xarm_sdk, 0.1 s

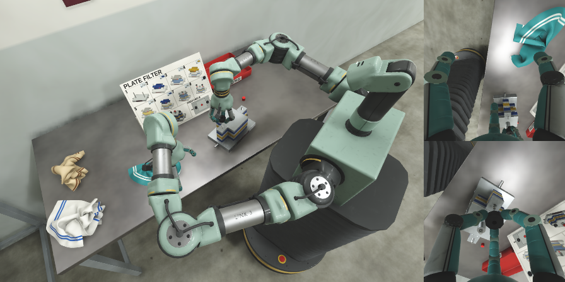R 474 58 179, 0 0 -100, 100 -3 0, 27, tips 0 -21 146, 19 11 146, -18 10 146. L 448 362 209, 0 0 -100, 93 38 0, 142, tips 0 82 147, 71 -41 147, -71 -41 147. Base. Camera 83 548 913, 39 -41 -82, -77 -63 -5
right.set_servo_cartesian([474.3, 57.8, 178.8, 180.0, 0.0, 88.0])
right.set_gripper_position(159)
right.move_thumb(0.0, -21.4, 145.7)
right.move_index(18.7, 10.9, 146.0)
right.move_middle(-18.1, 10.2, 146.2)
left.set_servo_cartesian([447.9, 362.2, 209.3, -180.0, 0.1, 112.2])
left.set_gripper_position(850)
left.move_thumb(0.0, 82.0, 146.6)
left.move_index(71.1, -41.1, 146.5)
left.move_middle(-71.1, -41.0, 146.5)
base.move(0.0, 0.0, 0.0)

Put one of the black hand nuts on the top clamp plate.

right.set_servo_cartesian([474.0, 57.3, 164.2, 180.0, 0.0, 88.0])
right.set_gripper_position(71)
right.move_thumb(-1.0, -8.4, 140.5)
right.move_index(1.8, 4.0, 137.4)
right.move_middle(2.8, -1.0, 134.2)
left.set_servo_cartesian([447.9, 362.2, 209.2, -180.0, 0.1, 112.2])
base.move(0.1, 0.1, 0.0)
